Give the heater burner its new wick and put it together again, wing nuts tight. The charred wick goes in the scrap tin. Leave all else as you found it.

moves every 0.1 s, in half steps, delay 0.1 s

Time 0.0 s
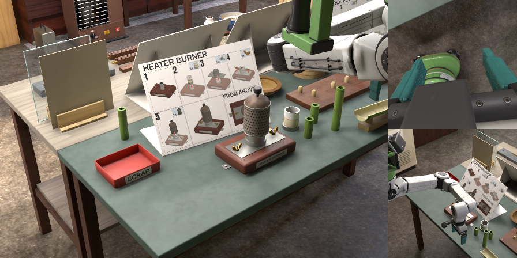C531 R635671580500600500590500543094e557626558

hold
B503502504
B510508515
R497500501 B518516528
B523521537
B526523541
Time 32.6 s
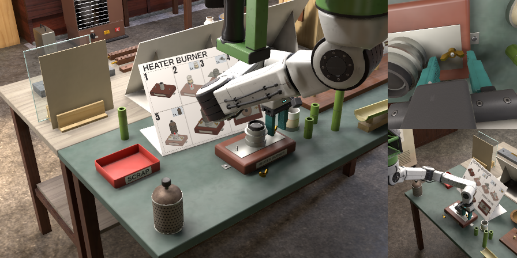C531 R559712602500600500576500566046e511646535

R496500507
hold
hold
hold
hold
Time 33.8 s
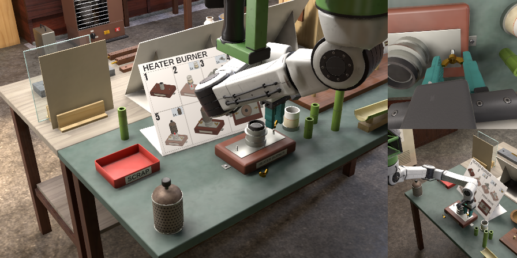C531 R558706603500600500573500569034e510644536

R531496447500508500500e490508481
R541522429500510500500e494520474
R544540424500512500500e499530468
R540554431498510499500
R533560443498508499500
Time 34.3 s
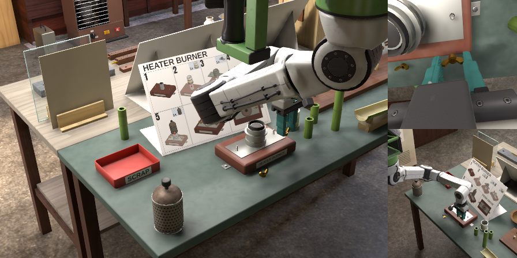C531 R566707588500600500578500563034e508647530

R522556464
R510542482500502500500
R503522495
hold
R500500500
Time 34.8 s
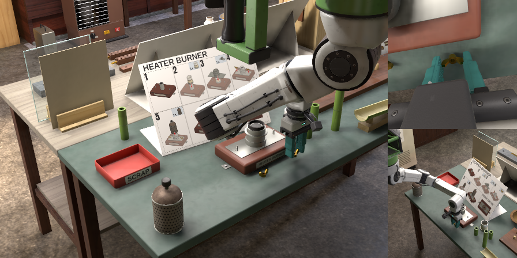C531 R571719580501600500580500560034e510654524

hold
R500502500
R500510500
R500520500
R500520500
R500514500500500500515
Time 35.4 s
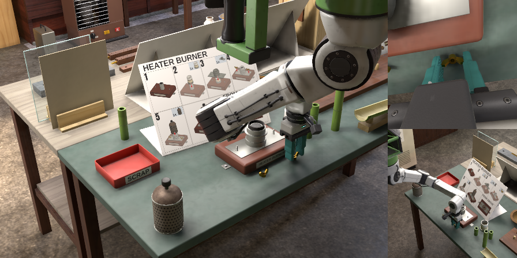C531 R571722580500600500580500560034e511655524

R500508500e500496504
Re497494505
hold
hold
hold
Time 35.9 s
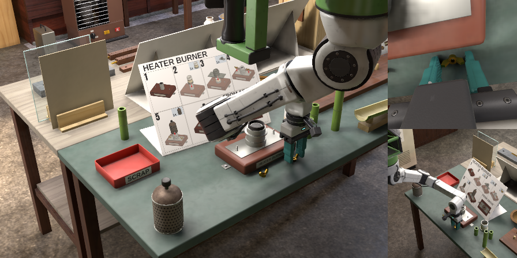C531 R571724580500600500580500560045e511655524

hold
hold
R498476499500500500526
R492450498
R475426496
R459414496
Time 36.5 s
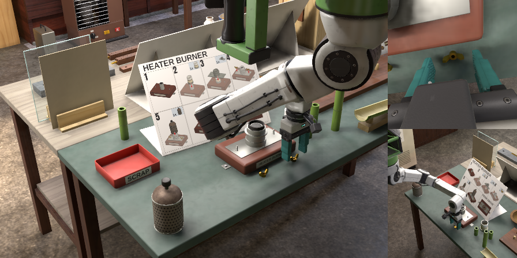C531 R571719580500600500580500560067e509653524

R439412503e455452487
R425420512e455446487
R418434526
R419450540
R433480548
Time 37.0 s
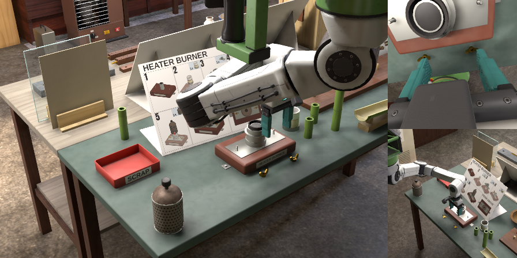C531 R556699581500600500580500560075e498642521

R450510546
R472538530
R486548517e508512502
R496536507
R499518502502500501475
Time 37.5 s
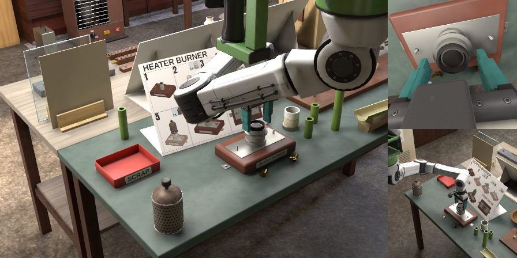C531 R542701592501600499580500560075e498640522

R500508500
R500504500
hold
hold
hold
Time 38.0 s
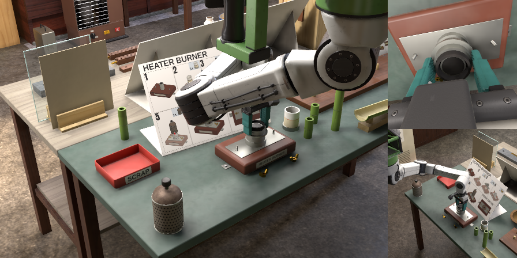C531 R542704592500600500580500560060e499641522

hold
hold
R501482498500500500490
R501462498
R500448500
R500444500
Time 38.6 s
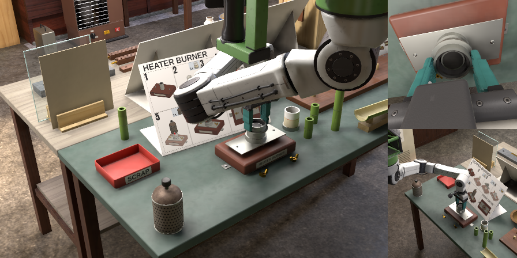C531 R542699592500600500580500560058e498640522

R502442501
R500442500e491468513
R498444499e490466510
R495446497
R483454481
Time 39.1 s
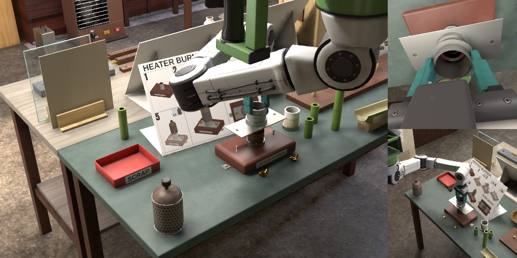C531 R542684592500600500580500560058e495633524

R465462465
R443478446
R429496434e465496415
R423510428e467498402
R424516427e475502400
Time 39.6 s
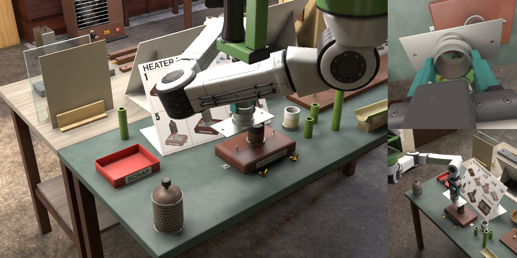C531 R529679579500600500580499560058e488630511

R424524427e484506400
R425530429e492508402
R428538431e499508406
R430544432
R434552437
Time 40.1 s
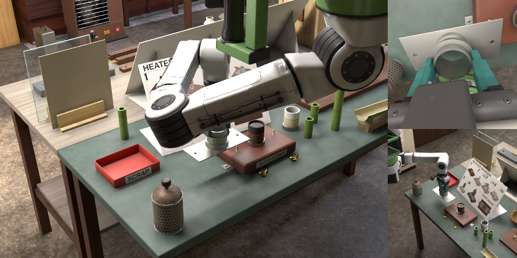C531 R509687560500600500580499560058e484631484

R438560443
R451570453
R463576464499500502500e517522464
R479564480e512518482
R491544491
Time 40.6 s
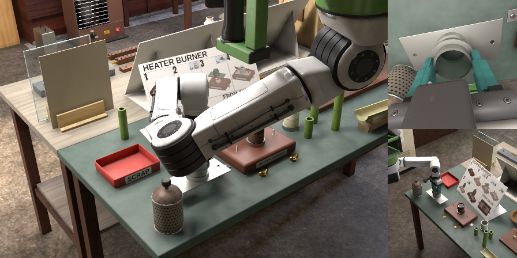C531 R496704548500600500580500560058e489637466

R499522497
R500506500
hold
hold
R500510500
R500520500
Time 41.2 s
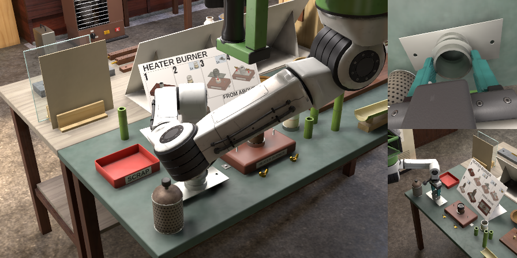C531 R494710547500600500580500560058e490640465

R500520500
R500514500500500500515
hold
hold
hold
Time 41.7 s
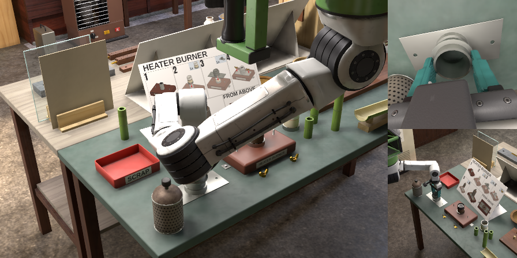C531 R494714547500600500580500560058e491642466

hold
hold
hold
hold
R502478501500500500494
R507454504
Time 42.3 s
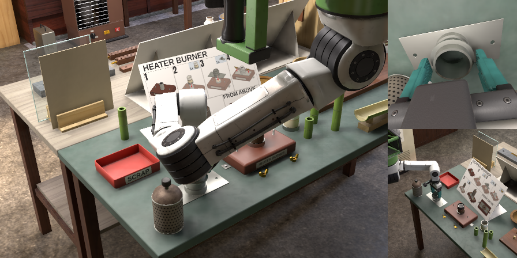C531 R494714547500600500580500560073e491642466

R520438518
R536432533e481474535
R553434549e480478557
R565442560e485486574
R572452569e492494587
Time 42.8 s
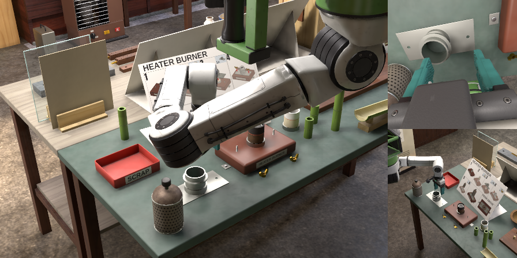C531 R503698555500600500580500560067e487636473

R575458571e498496595
R579468573e505498600
R580476575e511498602
R581486576e520502602
R581496574e530506600
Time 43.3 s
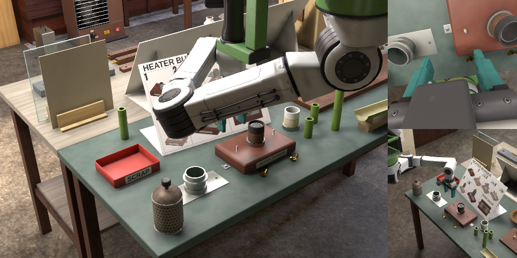C531 R524689575500600500580500560067e487635498

R573514567e533510586
R561530559
R549546545
R534558530
R518554517
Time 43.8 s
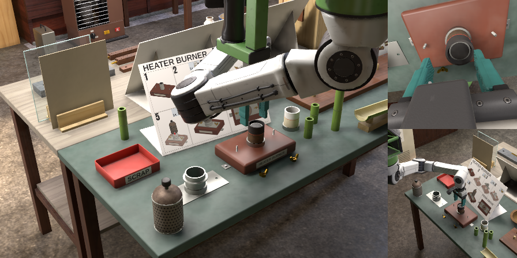C531 R540694590500600499580501560067e496638520

R508544507502500501474
R504524502
R500510500
hold
hold
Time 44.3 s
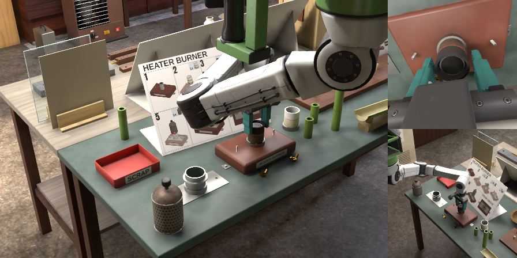C531 R542704592499600500580500560056e500643521

R500500500
hold
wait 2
R500480500
R500460500e490478506
R500448500e486470508
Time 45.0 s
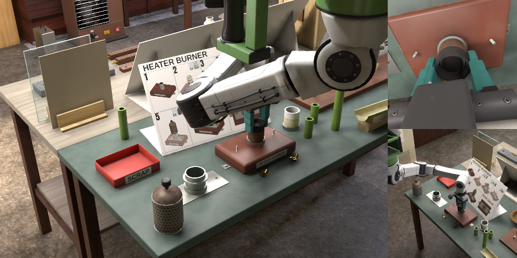C531 R542703592499600500580500560050e499643521

R500446500
R500444500
R501444498
R493444496
R481450494
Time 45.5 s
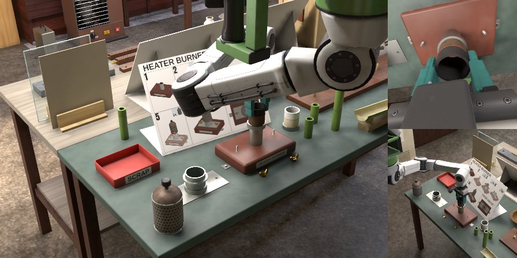C531 R542687592499600500580500560050e496636523

R455462487
R430478478e469480453
R409494471e465484438
R399506468e471492432
R396514466e476498430
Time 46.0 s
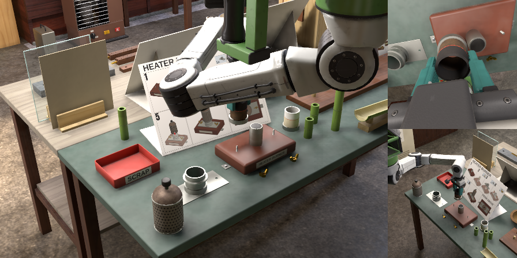C531 R525681587500600500580500560050e490631515

R396518466e481498435
R397522467e485498440
R397524467e488498446
R397526467500500500500e491498450
R397528467e494500456
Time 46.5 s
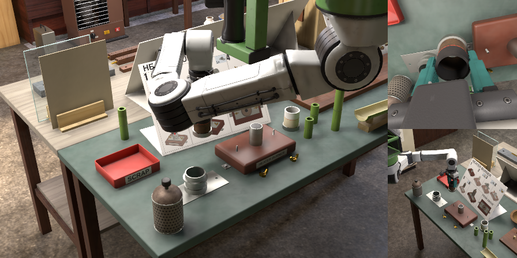C531 R497686578500600500580500560050e485630497

R396528469e497500464
R397530467e497500471
R399530468e497498476
R399530468
R401528469
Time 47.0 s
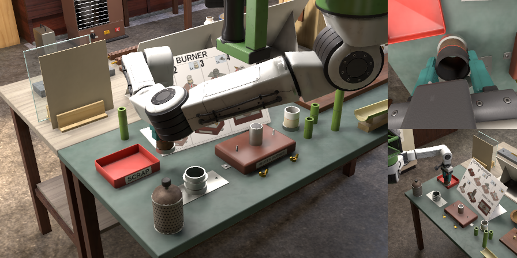C531 R472694570500600500580500560050e484630488

R409528471
R428522477
R451514485
R476506494
hold
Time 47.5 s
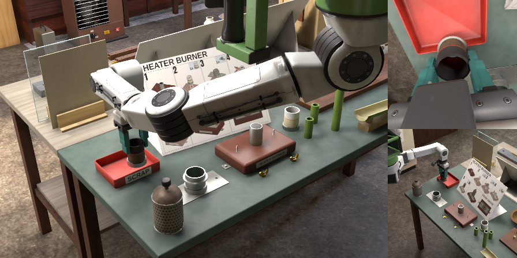C531 R450701563500600500580500560050e484631488

hold
R500498500
R499498502
R487494516
R477492531
R473500533
